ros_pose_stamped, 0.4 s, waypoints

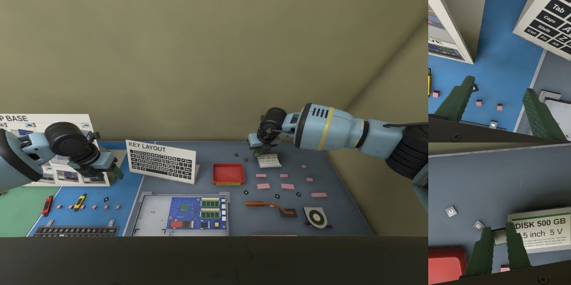R 551 -191 62, 14 1 -99, 15 -99 1, 17. L 417 384 95, 0 1 -100, 0 -100 -1, 64. Base. Head 0 50. Camera 171 0 586, 64 0 -77, 0 -100 0
right_pose: {position: {x: 0.5507, y: -0.1909, z: 0.0622}, orientation: {x: -0.995, y: -0.074, z: -0.071, w: 0.001}}
right_gripper: {position: 0.0173}
left_pose: {position: {x: 0.4173, y: 0.3835, z: 0.0950}, orientation: {x: -1.000, y: 0.001, z: 0.002, w: 0.006}}
left_gripper: {position: 0.0644}
base: {forward: 0.0000, left: 0.0000, turn_left: 0.000}
head: {pan: -0.001, tilt: 0.879}

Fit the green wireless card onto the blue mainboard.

right_pose: {position: {x: 0.4345, y: -0.0918, z: 0.0625}, orientation: {x: -0.997, y: -0.041, z: -0.071, w: 0.000}}
right_gripper: {position: 0.0147}
left_pose: {position: {x: 0.4173, y: 0.3835, z: 0.0948}, orientation: {x: -1.000, y: 0.001, z: 0.002, w: 0.006}}
head: {pan: 0.000, tilt: 0.878}
